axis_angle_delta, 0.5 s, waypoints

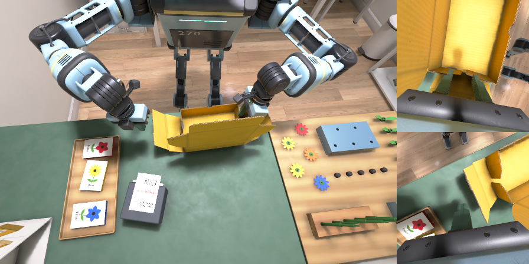R 541 -209 111, -4 17 -99, 8 98 16, 0. L 486 156 76, 12 -20 -97, -99 -11 -10, 44. Base. Camera 826 -35 707, -41 3 -91, 0 100 4

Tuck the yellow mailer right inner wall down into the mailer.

right position: -0.7 7.1 1.2; rotation: 0.08 -0.18 0.98 7.3; gripper: 4.5
left position: 0.2 0.1 -1.5; rotation: 0.20 0.98 -0.08 1.4; gripper: 4.6
base: 0.0 0.0 0.0
